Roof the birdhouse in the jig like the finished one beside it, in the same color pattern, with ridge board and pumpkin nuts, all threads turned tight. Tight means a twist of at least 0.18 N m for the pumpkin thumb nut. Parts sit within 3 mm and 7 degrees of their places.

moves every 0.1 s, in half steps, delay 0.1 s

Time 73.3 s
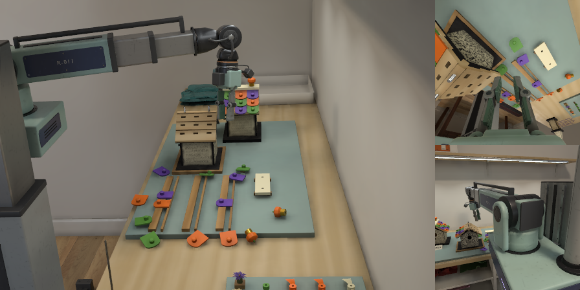C520 R499627656491599486575498434024e478570663

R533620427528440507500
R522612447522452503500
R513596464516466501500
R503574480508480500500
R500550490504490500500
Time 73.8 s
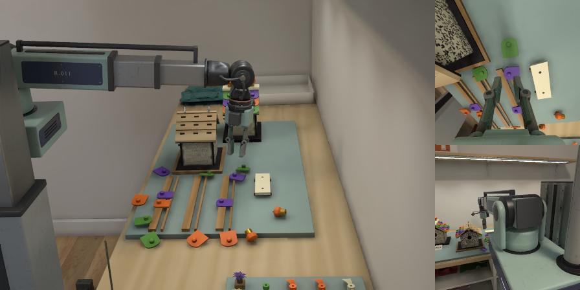C520 R505649643490599500593510465024e486589644

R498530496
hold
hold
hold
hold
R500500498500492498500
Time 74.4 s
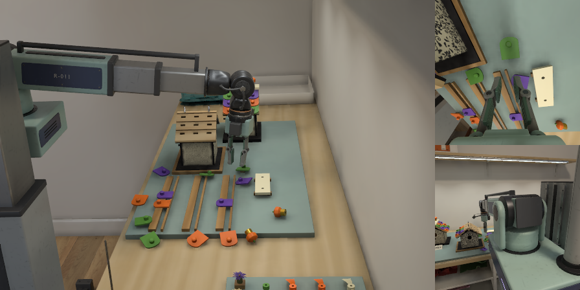C520 R504654643490599501594510468024e486594642

R500500496500482496500
R498498494500466494500
R496498492502452492500
R496498490500436488500
R496500488500426486500
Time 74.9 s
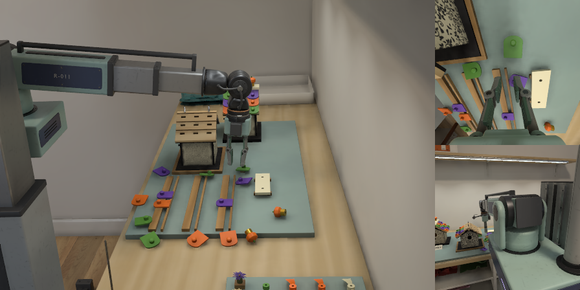C520 R504654642493600499599507487024e484594642

R496500488498422486500
R496500488496420486500
R496500488494420486500
R496500488492418486500
R496500488490418486500
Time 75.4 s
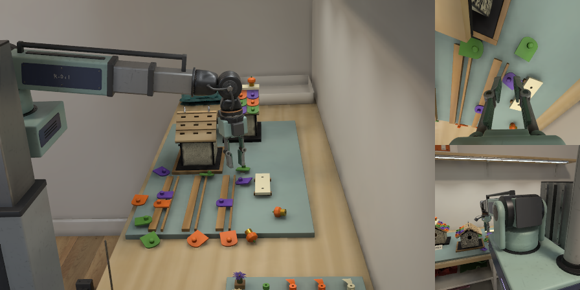C520 R503654639504600496592498540024e477594641

R496500488488420488500
R496500488488422488500
R498502488486428491500
R498504490488436492500
R500506494488448492500
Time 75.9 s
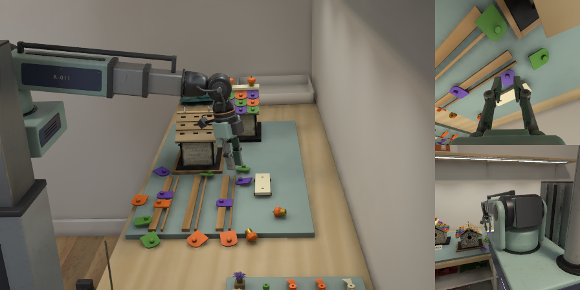C520 R503654637515599493557497582024e470594641

R502510496492462494500
R502512498494476496500
R502510498
hold
hold
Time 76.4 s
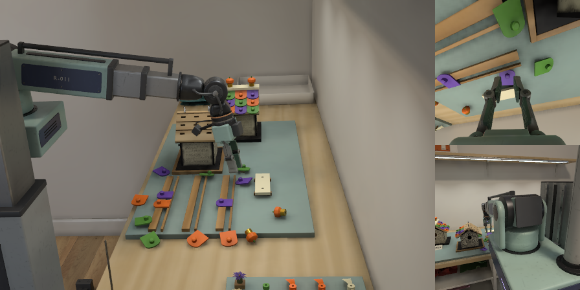C520 R503656636520598492538500593024e467596641

hold
R508506496
R518514493
R524526491
R522536491
R516536493
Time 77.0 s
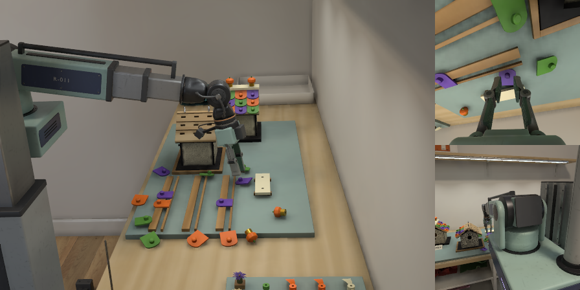C520 R505659635520598492538500593024e469598640

R510530496
hold
hold
hold
R500500500500500500476
hold
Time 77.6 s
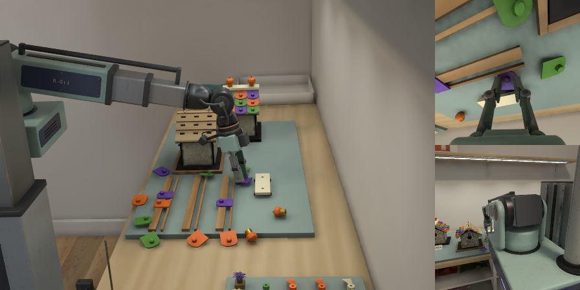C520 R507663634520598492538500593024e471603639

hold
hold
hold
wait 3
R504486500
R508468500498502500500
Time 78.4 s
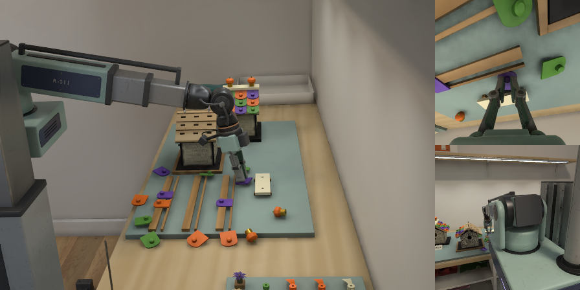C520 R507663634520598492538500593011e471603639

R514436505498512502500
R515410515496524502500
R507386538492542502500
R496374558490554502500
R483372579486564502500
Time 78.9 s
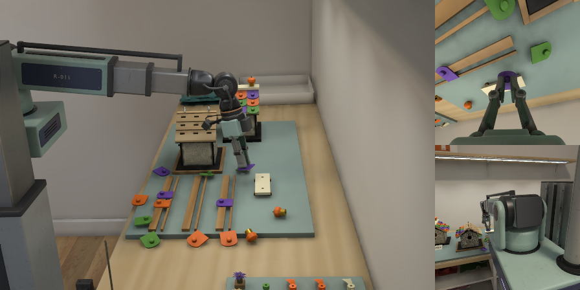C520 R509650636518598488548502588011e474592643

R473378593486568500500
R464390607484568499500
R458400616484568495500
R454412624482568493500
R451422630480568491500
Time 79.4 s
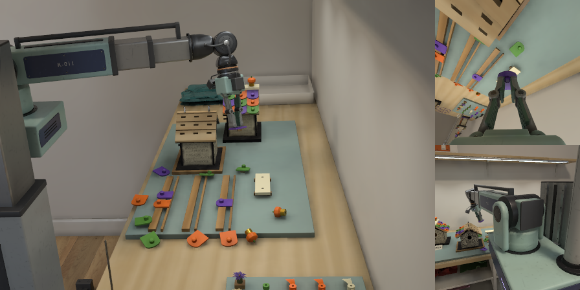C520 R504626655509596472581509558011e474573666

R447436636480566489500
R443452638478564487500
R443480632480560487500
R444508618480556487500
R455538580484544489500
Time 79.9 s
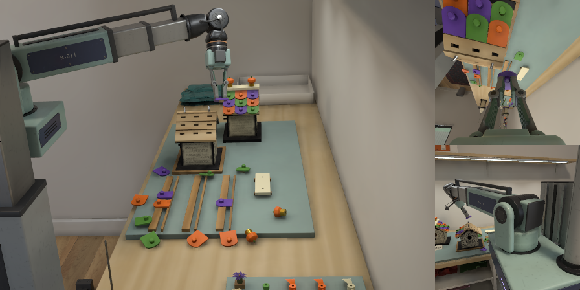C520 R493614682501590456599506515011e470565697

R467556539488530490500
R480556507494516494500
R490544492
R496526492
hold
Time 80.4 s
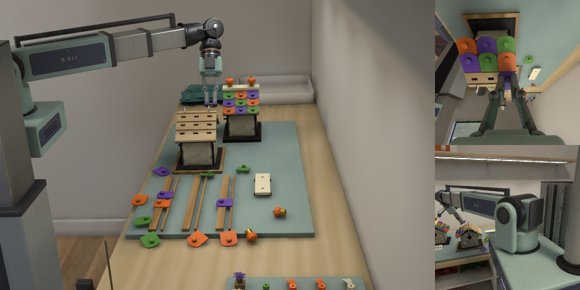C520 R487623691496586449600501493011e467574708

hold
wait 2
R500502498
R502504498
R502508496
R502510494
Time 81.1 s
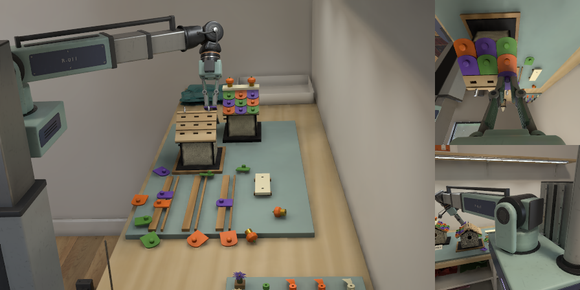C520 R487624690496586450600500493011e467575707

R500510494
R500510494
R500510494
R500510494
R500508494
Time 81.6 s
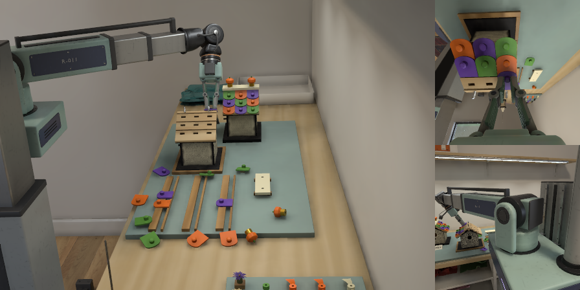C520 R487626689496586449600501493011e467577706

hold
hold
R500502498500500500510
R500502500500500502506
hold
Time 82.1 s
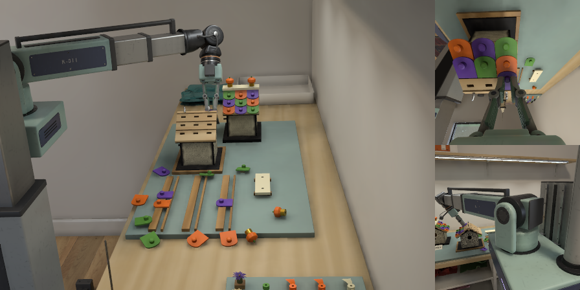C520 R487627689496586450600500493011e467578706

hold
R500498500500500500500
R500486508
R502470512500502498500
R504444504502512494500
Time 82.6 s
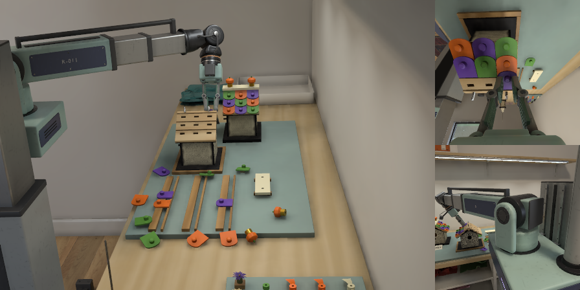C520 R487626689496586450600501493017e467578706

R505426484505526486507
R506432454507544478500
R508450430509558472500
R507472414511568468500
R507488408511572468500
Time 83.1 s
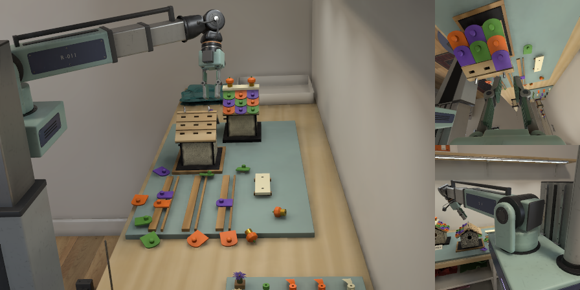C520 R488615683495589455594489469024e468567700

R507496406511574468500
R507502406511574470500
R505506406511574472500
R505508404511576474500
R505512406511576476500
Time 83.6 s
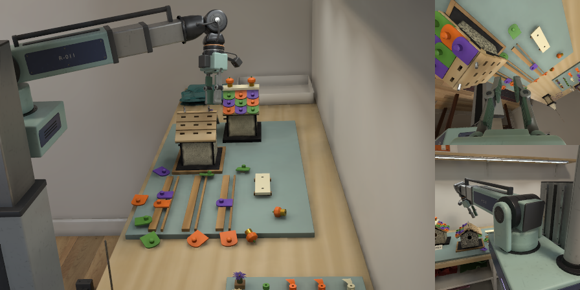C520 R489614663494593465562476425024e469563679

R505512406509578478500
R505514406509578478500
R505516406509578480500
R505518406509578482500
R507520408509578484500
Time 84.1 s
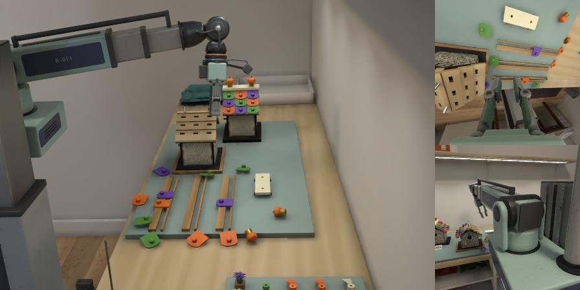C520 R490617644492597476510477403024e470564657

R505520408507580486500
R505520406508580488500
R505520406508580490500
R505522406508580492500
R505522408508580494500
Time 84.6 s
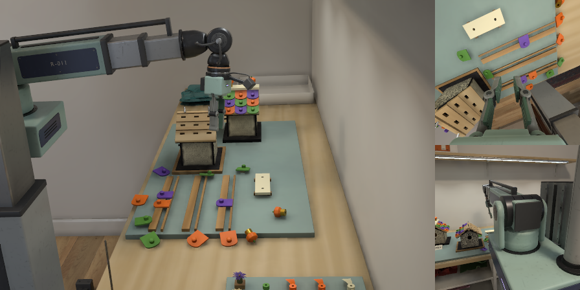C520 R491621625491599487455484412024e471566636

R505524408508582494500
R505524408508582496500
R505526410508580498500
R505526410506580500500
R505526410506580502500
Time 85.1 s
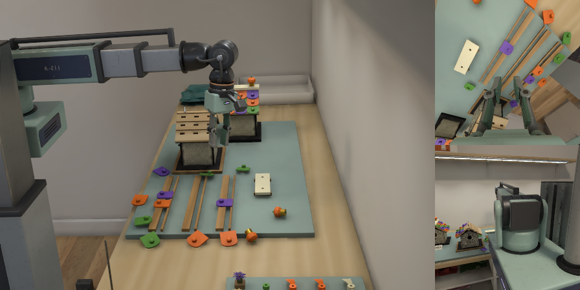C520 R492626607490599498414490450024e474570615

R505526408506582504500
R505528408506582506500
R505528408506580508500
R503528410506580510500
R503530410506580512500
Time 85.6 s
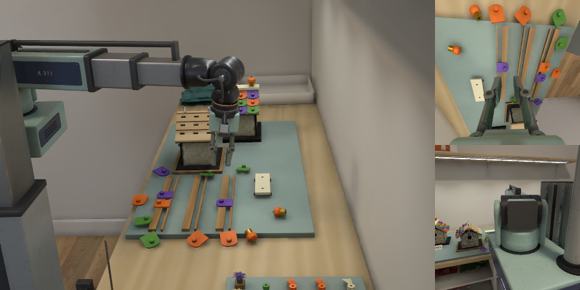C520 R493632588488599509401488504024e476575594

R503532410504580514500
R505534410504580514500
R505534412505580516500
R503536412505578518500
R501538412505578520500
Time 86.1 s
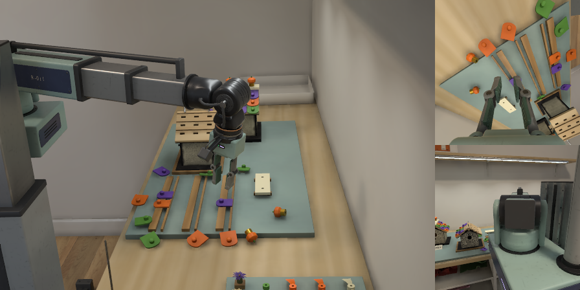C520 R494638570487597520420478555024e479581572

R501544414505574522500
R501550416503570520500
R499560428503554518500
R498564442502540512500
R495556466500522508500
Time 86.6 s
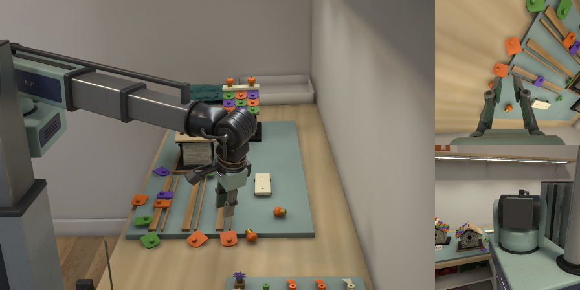C520 R494648553486594530457467584024e481591552

R496546486
R496526498
R498514502
R500504502500500500500
hold
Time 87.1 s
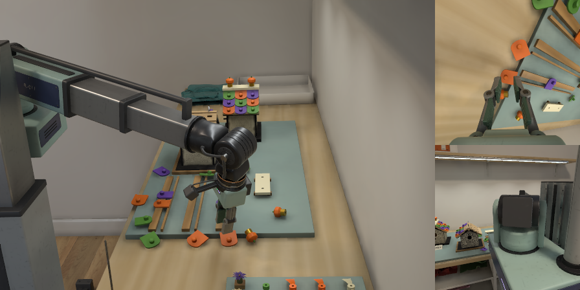C520 R494655551486594531464466587024e481598547

hold
R500500500
R502504500
R508510504
R512524508500502498500
R514538513
R511546516
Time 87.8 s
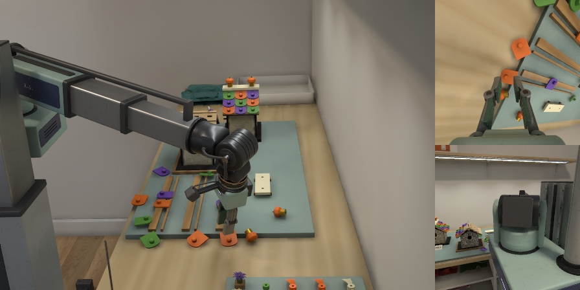C520 R495657551486594531464466587024e482600547

R505546516
R500542514
R498532510
R498520508
hold
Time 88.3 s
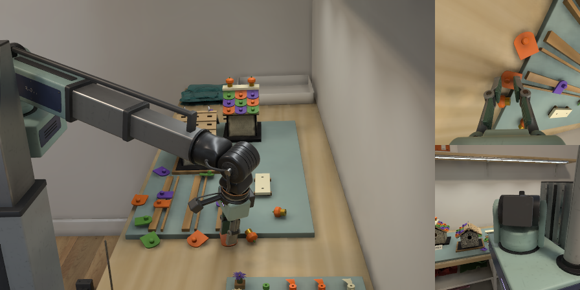C520 R496665554487594531465466587024e483607550

hold
R500502500
R500500500500500500476
hold
R500500500
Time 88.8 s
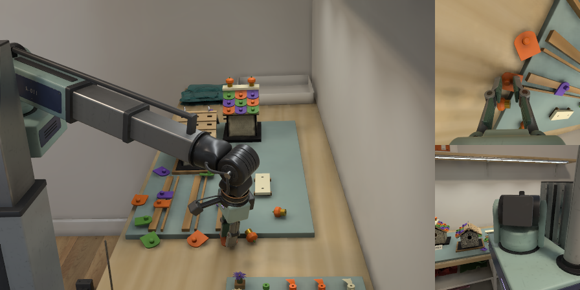C520 R496667555487594531465466587014e483608550

hold
hold
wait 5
R500484500
R500464504500498498500
R497436520500488494500
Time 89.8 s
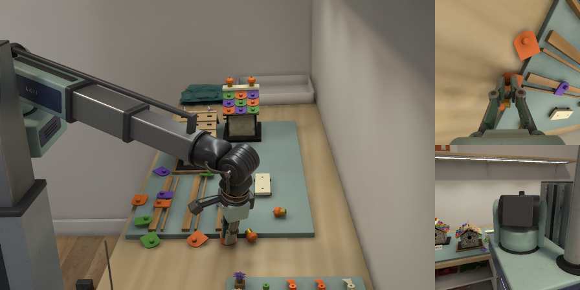C520 R496666555487594531465466587011e483608550

R494414542498476490500
R490408568493456484500
R487412591489440478500
R486422605487430476500
R486430613487424476500
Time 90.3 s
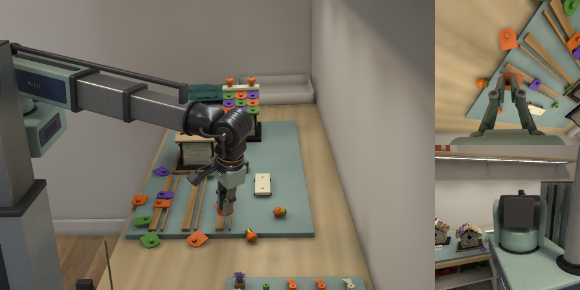C520 R494649566489596524441474577011e479594562

R486438617487422478500
R486442619487422480500
R484446621485422485500
R484446623486422487500
R484450623484422489500
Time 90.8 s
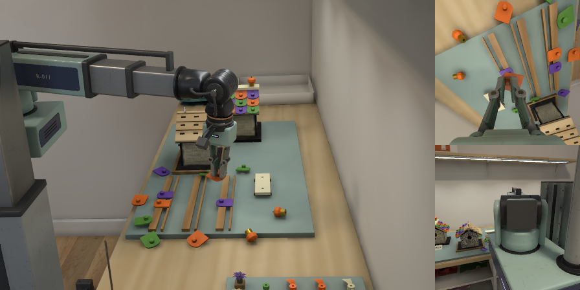C520 R491637590494599510407491536011e472581590

R484452625484420491500
R484454625482420493500
R482456625482420495500
R482456625482422497500
R482458625480422501500
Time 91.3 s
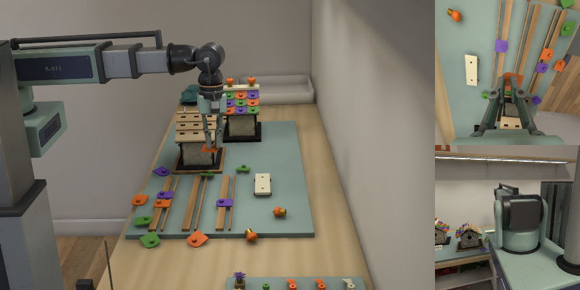C520 R488627615498600494402497481011e465572619

R485460627480422503500
R485464627478422505500
R483466629478422507500
R483468629478422509500
R483470629476422513500
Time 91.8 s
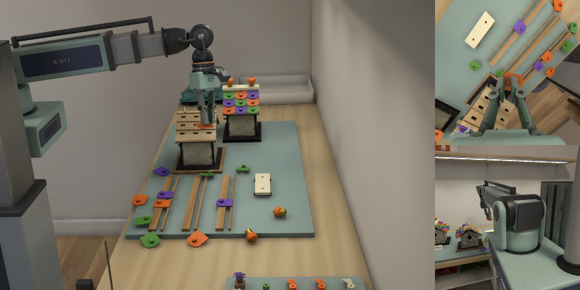C520 R485619641503598479426488433011e459566648

R483474631477424515500
R483476631475424517500
R483480631475426519500
R483486631473426521500
R483494633473428523500
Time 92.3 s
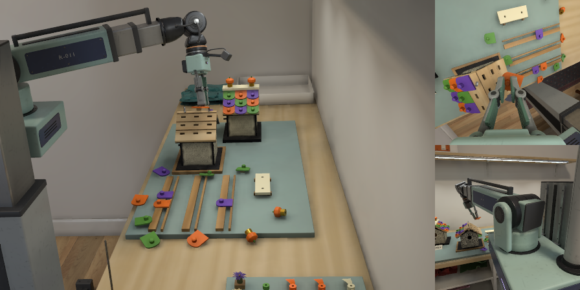C520 R481614667508593465473468409011e454564676

R481508631475432525500
R480524623477440523500
R483544595483454519500
R486558563488470512500
R491556528494484506500
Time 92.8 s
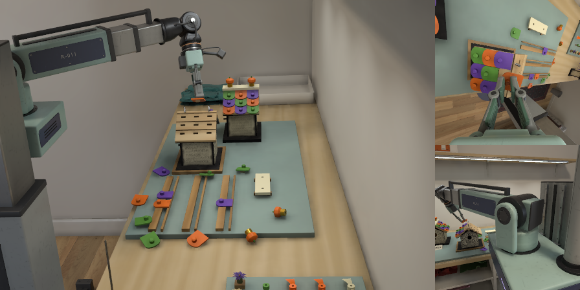C520 R478618691511588454517452414011e450568703

R494544506
R496526496
hold
R500504498
hold
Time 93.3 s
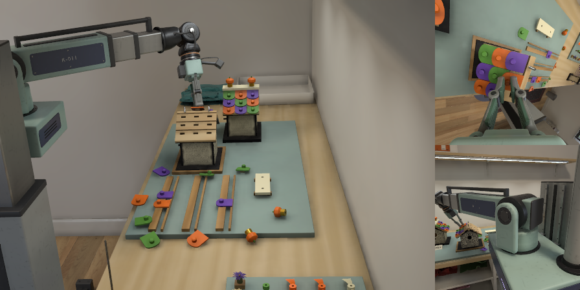C520 R477625693512587453522451416011e448575706

hold
R500502500
R500504498498500500500
R500508496
R500510494
R500510494
R500510494
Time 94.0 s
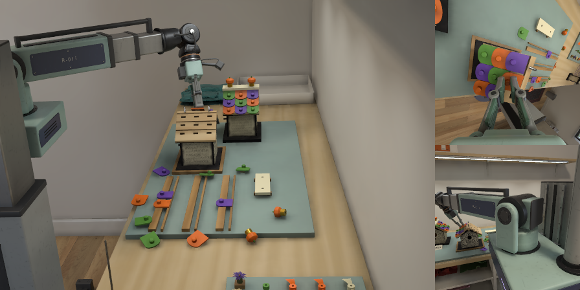C520 R477626692512587452522451416011e448576706

R500510494
R500510494
R500508496
hold
hold
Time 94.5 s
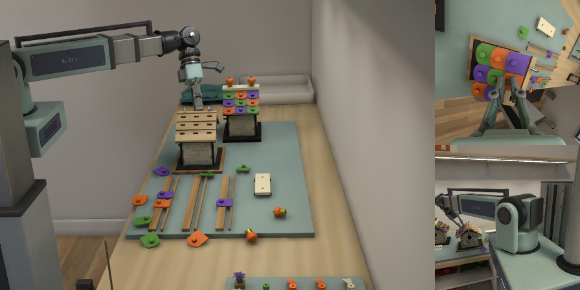C520 R477628691512587452522450416011e448578705

R500502500500500500510
R500502500500500500507
hold
hold
R500498500
R498486506
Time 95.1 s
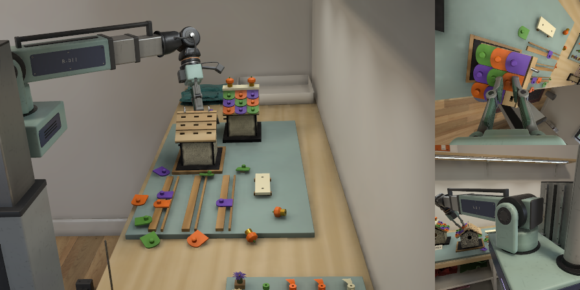C520 R477628691512587452522450416018e448578705

R498472514500498502500
R503456520500486510500
R513446522499470518506
R530448511499452528500
R546454500499440534500
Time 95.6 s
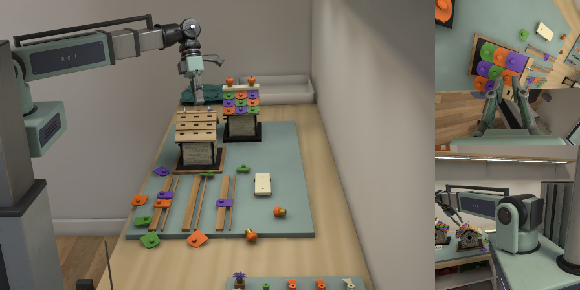C520 R477621694511587453533452419018e449573707

R560468486499434538500
R567478476501432540500
R569492468501430540500
R567502462501430538500
R563512460503430536500
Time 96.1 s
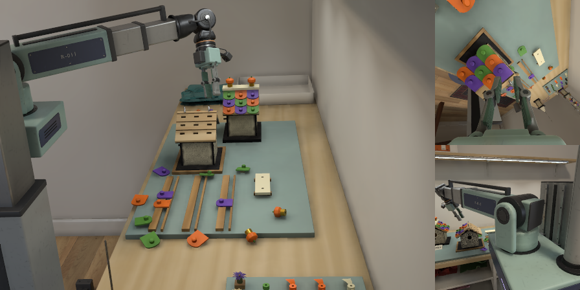C520 R490616690508590458576467444024e461566704

R559518458503428536500
R553526458503428536500
R547534458503428534500
R540540457505428532500
R536544457505426532500
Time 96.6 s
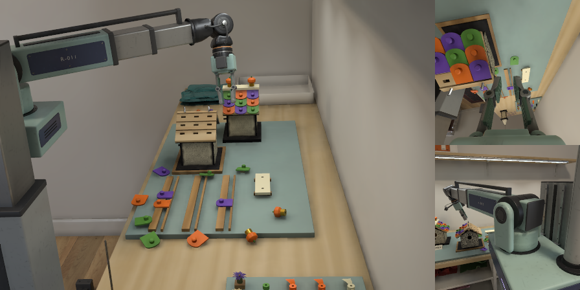C520 R501620682505593463599491489024e474568694

R532548457505426532500
R528552457505426530500
R523556459507426530500
R519558459507426528500
R513560462509426528500
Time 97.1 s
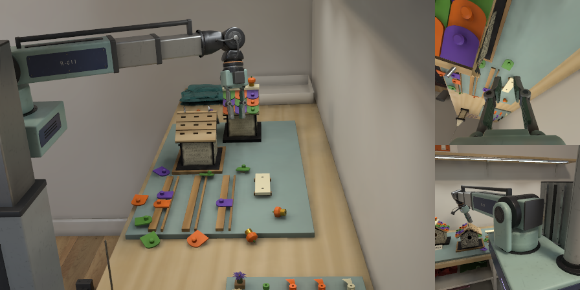C520 R507630673501595469591511539024e482576684

R509562464509424528500
R505560466509424526500
R503560468509424526500
R501558470509428524500
R497556474511432522500
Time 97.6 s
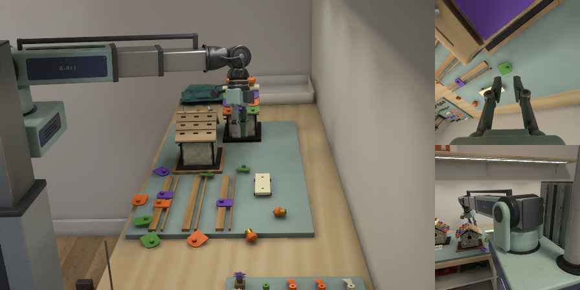C520 R508643666498597475556522580024e485585675

R495556478509442518500
R495554480508454514500
R496548486504470508500
R498538488502484504500
R498524492
